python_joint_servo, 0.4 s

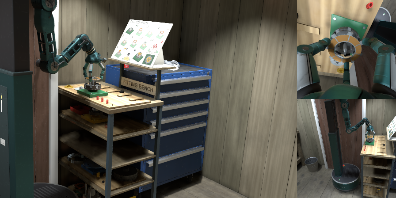R joints -1 0 129 -15 -91 -162, 406 -24 960, 0 0 -100, -92 39 0, 90, tips 0 -54 152, 47 27 152, -45 26 152. Torso joints 762. Base. Camera -1072 -1739 1395, 74 63 -24, 66 -75 6
arm.servo_j([-0.016, -0.003, 2.245, -0.265, -1.585, -2.823])
arm.gripper.move(0.090)
arm.move_thumb(0.000, -0.054, 0.152)
arm.move_index(0.047, 0.027, 0.152)
arm.move_middle(-0.045, 0.026, 0.152)
torso.move(0.762)
base.move(0.000, 0.000, 0.000)

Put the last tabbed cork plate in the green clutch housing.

arm.servo_j([-0.013, -0.010, 2.235, -0.263, -1.570, -2.818])
arm.gripper.move(0.075)
arm.move_thumb(0.000, -0.036, 0.150)
arm.move_index(0.020, 0.012, 0.146)
arm.move_middle(-0.019, 0.011, 0.146)
